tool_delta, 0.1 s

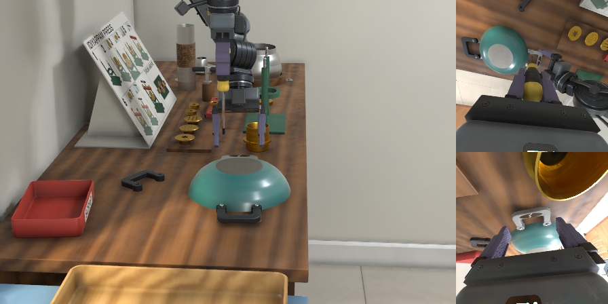R 22 590 1662, 0 87 -50, 100 -1 -2, 94. L -14 403 1621, 0 100 0, 2 0 100, 30. Base. Camera 643, 0 35 94, 100 1 0

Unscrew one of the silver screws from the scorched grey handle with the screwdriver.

R500500500 L500500500500500500470 B500500500
